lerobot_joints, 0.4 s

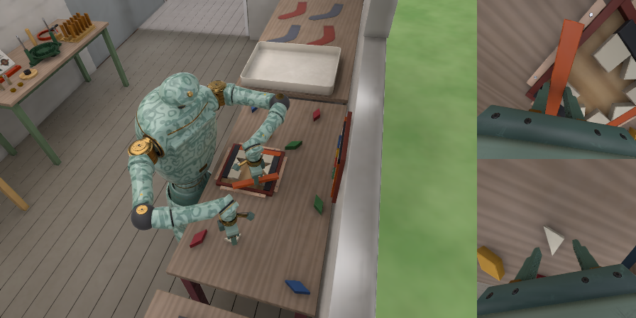R joints 104 45 -96 98 121 -102 31, 541 -232 58, -1 0 -100, 80 -60 0, 61. L joints 104 22 -93 108 123 -106 -11, 456 49 71, -1 0 -100, -77 64 1, 28. Torso joints 219. Base. Camera 1051 -672 1242, -46 49 -74, 79 61 -9
{"right_j1.pos": 104.4, "right_j2.pos": 45.2, "right_j3.pos": -96.5, "right_j4.pos": 97.9, "right_j5.pos": 121.5, "right_j6.pos": -101.6, "right_j7.pos": 31.3, "right_grip.pos": 56, "left_j1.pos": 103.8, "left_j2.pos": 22.2, "left_j3.pos": -93.2, "left_j4.pos": 107.6, "left_j5.pos": 122.9, "left_j6.pos": -105.6, "left_j7.pos": -11.3, "left_grip.pos": 25, "t1.pos": 219.0, "forward.pos": 0.0, "left.pos": 0.0, "turn_left.pos": 0.0}

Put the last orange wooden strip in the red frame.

{"right_j1.pos": 104.4, "right_j2.pos": 45.1, "right_j3.pos": -96.5, "right_j4.pos": 97.9, "right_j5.pos": 121.4, "right_j6.pos": -101.6, "right_j7.pos": 31.3, "right_grip.pos": 56, "left_j1.pos": 101.3, "left_j2.pos": 19.9, "left_j3.pos": -91.8, "left_j4.pos": 116.3, "left_j5.pos": 121.9, "left_j6.pos": -107.9, "left_j7.pos": -23.3, "left_grip.pos": 17, "t1.pos": 219.0, "forward.pos": 0.1, "left.pos": 0.1, "turn_left.pos": 0.0}
